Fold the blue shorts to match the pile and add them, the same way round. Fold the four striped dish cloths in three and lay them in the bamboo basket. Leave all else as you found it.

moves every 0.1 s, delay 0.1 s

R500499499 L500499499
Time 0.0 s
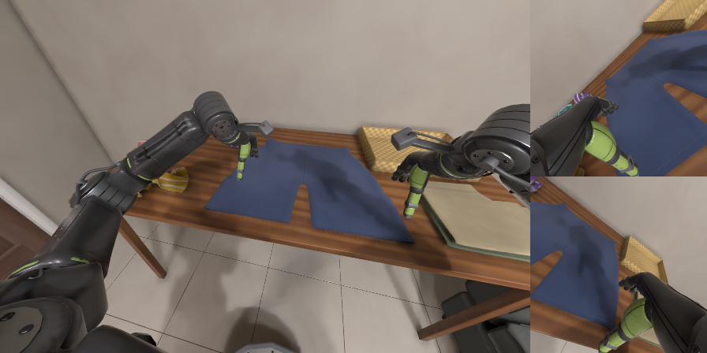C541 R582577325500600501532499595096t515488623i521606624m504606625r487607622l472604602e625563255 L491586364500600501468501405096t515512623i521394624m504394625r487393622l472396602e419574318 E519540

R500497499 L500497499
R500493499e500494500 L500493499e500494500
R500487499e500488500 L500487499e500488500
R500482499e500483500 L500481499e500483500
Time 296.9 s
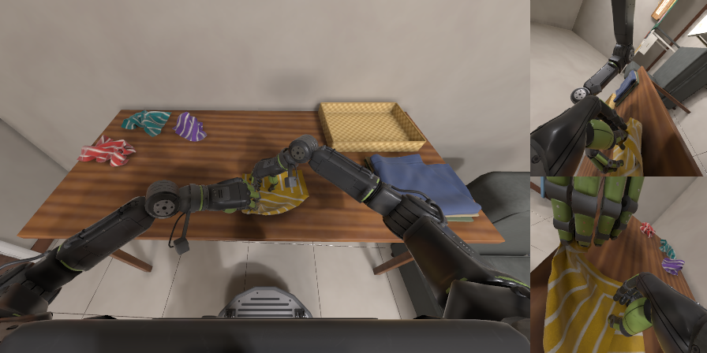C552 R503637345499600500402499522026t515527625i521567626m504568626r488568622l472570609e585596294 L494617315542585531411546494000t514458624i523447626m504448624r488453621l472451609e392601259 E500552

hold
R502505499
R504511499501500500500
R503509499
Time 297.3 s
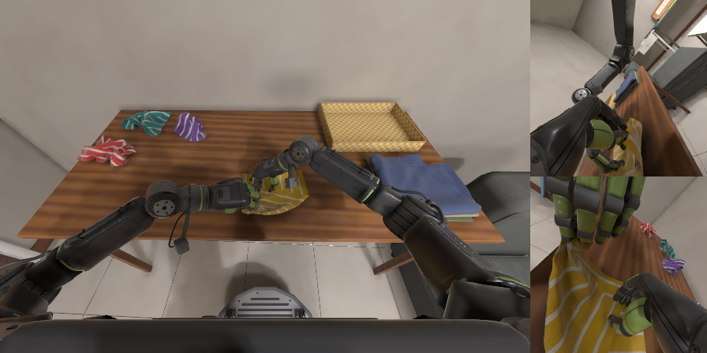C552 R504639345499600500402499521026t515527625i521567626m504568626r488568622l472570609e585597294 L494617315542585531411546494000t514458624i523447626m504448624r488453621l472451609e392601259 E500552

hold
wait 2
R501499499
R501501499
R501503499
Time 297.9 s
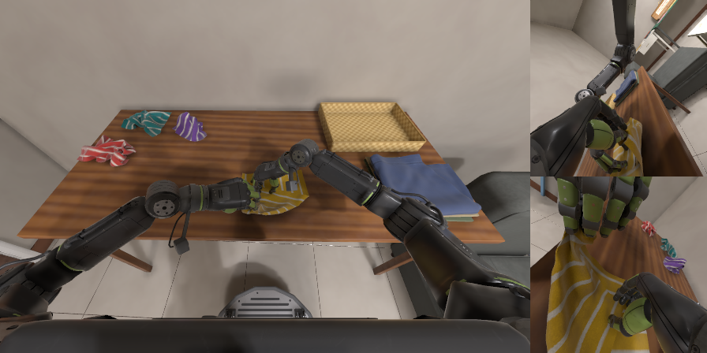C552 R504641345499600500402499521026t515527625i521567626m504568626r488568622l472570609e585598293 L495617315542585531411546494000t514458624i523447626m504448624r488453621l472451609e392601259 E500552

R500504499
R500505499
R501505499
R501504499
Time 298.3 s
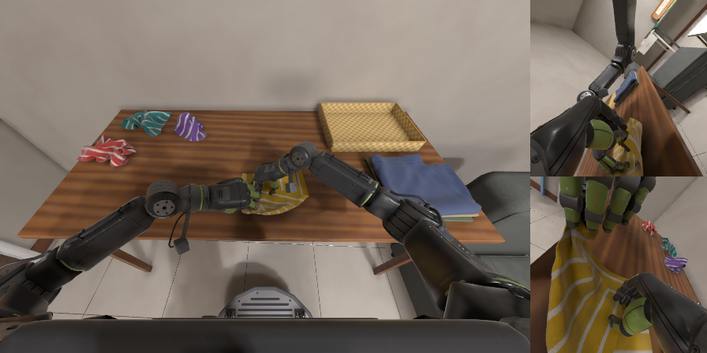C552 R504643345499600501402499521026t515526625i521567626m504567626r488568622l472570609e585599292 L494617315542585531411546494000t514458624i523447626m504448624r488453621l472451609e392601259 E500552

R501499499i500501500
hold
hold
hold
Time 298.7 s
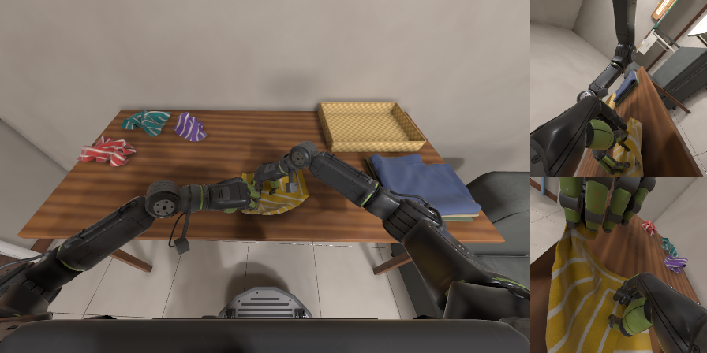C552 R504643345499600500402499521026t515526625i521567626m504568626r488568622l472570609e585598293 L494618315542585531411546494000t514458624i523447626m504448624r488453621l472451609e392601259 E500552

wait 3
R500500499m500500499
R500501499t500500499
hold
R501501499
Rm500500501
R501502499t501502500i500498500r500494500l500494500
Rt501508499i500495499m500499500
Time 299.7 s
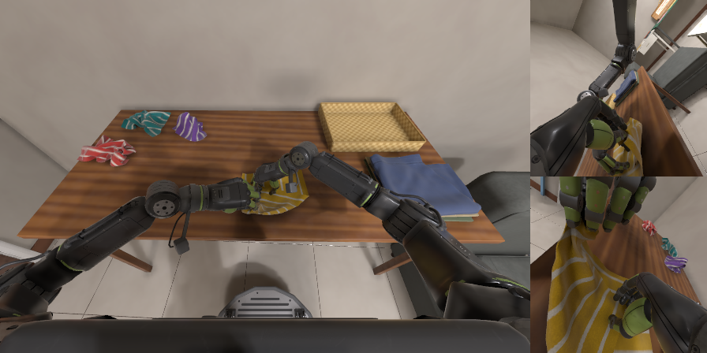C552 R504643345499600501402499521026t515526624i521567625m504568625r488568622l472570609e585599293 L494617315542585531411546494000t514458624i523447626m504448624r488453621l472451609e392601259 E500552

Rt501513497i500492498m500497499
Rt501509498i500494498r500498500l501498500
R501501499t500502500i500498500r500498500l500498500
Rt499497501l500498500
